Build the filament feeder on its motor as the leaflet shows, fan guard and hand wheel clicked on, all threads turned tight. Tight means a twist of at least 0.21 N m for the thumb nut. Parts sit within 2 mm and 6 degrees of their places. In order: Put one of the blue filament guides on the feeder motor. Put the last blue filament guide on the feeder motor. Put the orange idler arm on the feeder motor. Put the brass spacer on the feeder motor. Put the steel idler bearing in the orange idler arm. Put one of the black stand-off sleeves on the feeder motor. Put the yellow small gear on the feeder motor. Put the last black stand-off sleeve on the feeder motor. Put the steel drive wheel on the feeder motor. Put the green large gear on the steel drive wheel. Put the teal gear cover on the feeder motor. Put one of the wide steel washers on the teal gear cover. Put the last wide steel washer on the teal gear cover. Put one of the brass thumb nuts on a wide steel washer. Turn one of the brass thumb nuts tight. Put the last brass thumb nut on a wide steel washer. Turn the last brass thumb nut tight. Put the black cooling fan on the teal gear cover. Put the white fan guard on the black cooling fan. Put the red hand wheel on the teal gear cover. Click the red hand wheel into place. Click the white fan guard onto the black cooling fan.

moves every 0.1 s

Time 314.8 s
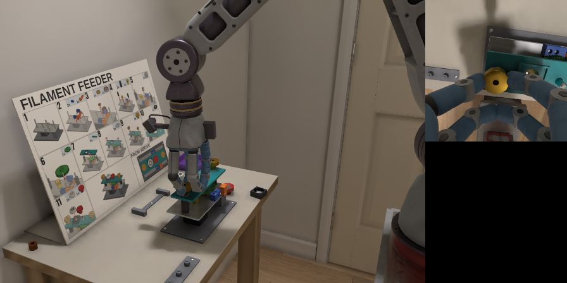C521 R491594432505600498534500594018t518483645i518518645m482504639r482496640e561473420

R499498497500529500500
R498498497500529501500
R498498497500527501500
R499498498500517500500
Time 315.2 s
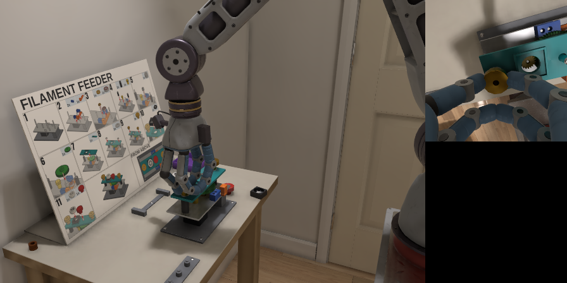C521 R490594431503600496568500574018t517483645i518517645m482504639r482496640e561473420

R500498499500507500500
hold
hold
R500498499500511500500
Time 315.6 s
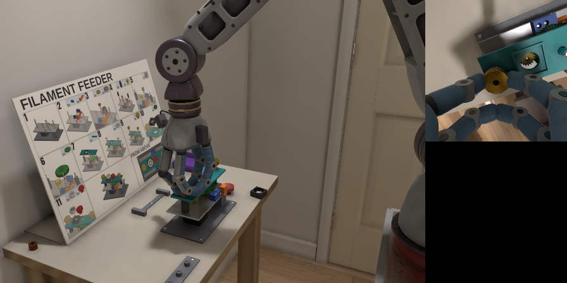C521 R490594431504600496572500570018t517483645i518518645m482504639r482496640e561473420

R498498498500522500500
R498498498500528500500
R497498498500528500500
R497498498500528500500
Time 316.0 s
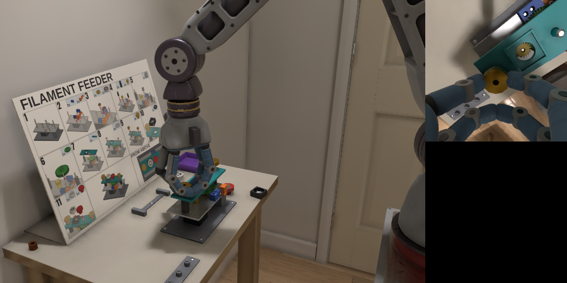C521 R489594430502600495591500542018t517483645i518517645m482504639r482496640e561473420

R497498499501526500500
R498498499501518500500t503544468i499443447
Ri499443447
Ri499443447
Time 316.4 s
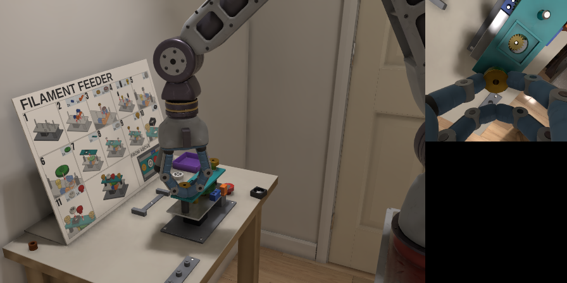C521 R488594430501600495598500520018t517483645i518517645m482504639r482496640e561473420

Ri499443447
Rt500536478i499451464m500465473r500535473
Rt500513495i499479492m500486493r500514493
Rt500499500i500500501m500499500r500501500
Rm500500499r500500499
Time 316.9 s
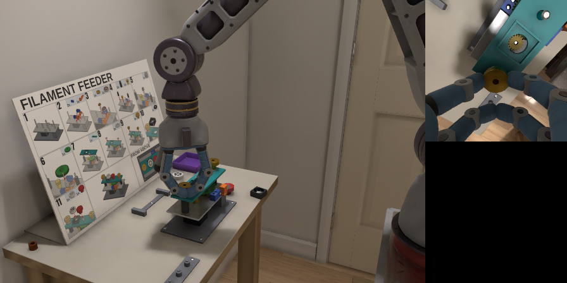C521 R488593430501600495598500519020t518482645i518518646m482505641r482495641e561473420

Rt501500499i500500499m500500499r500500499
Rt500500499i500500499
Rt500499500i500502499m500501500r500499500
Rt500495500i500505499m500509502r500491502
Rt500493501i500506500m500514504r500487504
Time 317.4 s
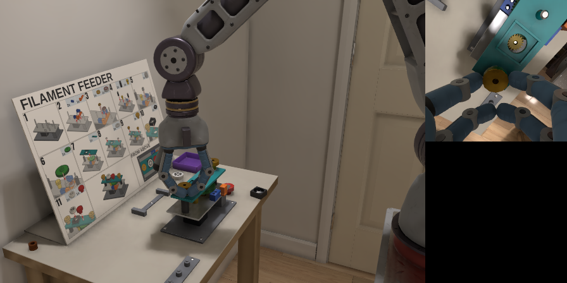C521 R488593430501600495598500519026t518479645i518521646m482507641r482492641e561473420

Ri500504501m500514505r500486505
Rt500498501m500511504r500490504
Rt500501500r500493502
Rt500502500m500504501
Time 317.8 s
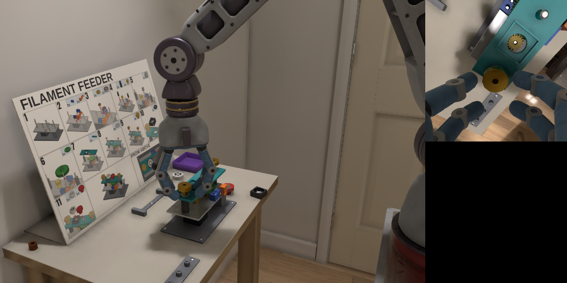C521 R488593430501600495598500518036t518473646i518526647m482523646r482477646e561473420

hold
hold
R502488503501496501500t500497500i500502500m500503500r500497500
R505477506502491501500m500503500
